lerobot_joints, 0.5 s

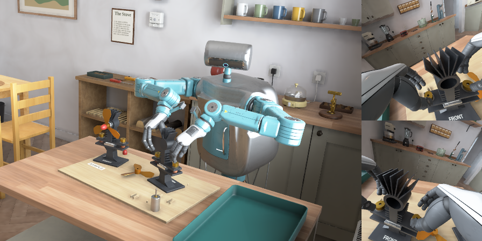R joints 105 10 -86 99 53 -73 103, 542 109 153, 0 42 -91, 100 -1 0, 35, tips 16 21 125, 21 71 126, 4 71 125. L joints 108 66 -88 129 60 -73 95, 525 226 153, 11 -33 -94, -94 -34 1, 34, tips 15 -23 125, 21 -71 126, 4 -72 125. Torso joints 198. Base. Camera 1312 1338 707, -55 -78 -29, -83 56 7
{"right_j1.pos": 104.8, "right_j2.pos": 9.6, "right_j3.pos": -86.3, "right_j4.pos": 98.7, "right_j5.pos": 53.3, "right_j6.pos": -73.1, "right_j7.pos": 102.8, "right_grip.pos": 36, "right_thumb_x.pos": 16.3, "right_thumb_y.pos": 21.2, "right_thumb_z.pos": 124.6, "right_index_x.pos": 20.7, "right_index_y.pos": 70.9, "right_index_z.pos": 125.6, "right_middle_x.pos": 4.3, "right_middle_y.pos": 71.4, "right_middle_z.pos": 125.5, "left_j1.pos": 108.1, "left_j2.pos": 65.8, "left_j3.pos": -87.6, "left_j4.pos": 129.2, "left_j5.pos": 59.9, "left_j6.pos": -73.2, "left_j7.pos": 94.6, "left_grip.pos": 35, "left_thumb_x.pos": 15.3, "left_thumb_y.pos": -22.7, "left_thumb_z.pos": 124.9, "left_index_x.pos": 20.8, "left_index_y.pos": -71.4, "left_index_z.pos": 125.8, "left_middle_x.pos": 4.0, "left_middle_y.pos": -71.6, "left_middle_z.pos": 125.5, "t1.pos": 198.4, "forward.pos": 0.0, "left.pos": 0.0, "turn_left.pos": 0.0}

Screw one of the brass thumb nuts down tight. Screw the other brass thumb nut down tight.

{"right_j1.pos": 103.2, "right_j2.pos": 13.9, "right_j3.pos": -84.8, "right_j4.pos": 98.5, "right_j5.pos": 59.0, "right_j6.pos": -64.5, "right_j7.pos": 87.7, "right_grip.pos": 36, "right_thumb_x.pos": 15.8, "right_thumb_y.pos": 21.9, "right_thumb_z.pos": 124.6, "right_index_x.pos": 20.6, "right_index_y.pos": 70.9, "right_index_z.pos": 125.6, "right_middle_x.pos": 4.3, "right_middle_y.pos": 71.0, "right_middle_z.pos": 125.4, "left_j1.pos": 108.1, "left_j2.pos": 65.8, "left_j3.pos": -87.6, "left_j4.pos": 129.2, "left_j5.pos": 59.9, "left_j6.pos": -73.2, "left_j7.pos": 94.6, "left_grip.pos": 35, "left_thumb_x.pos": 15.4, "left_thumb_y.pos": -22.5, "left_thumb_z.pos": 124.9, "left_index_x.pos": 20.7, "left_index_y.pos": -71.5, "left_index_z.pos": 125.8, "left_middle_x.pos": 4.1, "left_middle_y.pos": -71.7, "left_middle_z.pos": 125.4, "t1.pos": 198.4, "forward.pos": 0.1, "left.pos": 0.0, "turn_left.pos": 0.0}
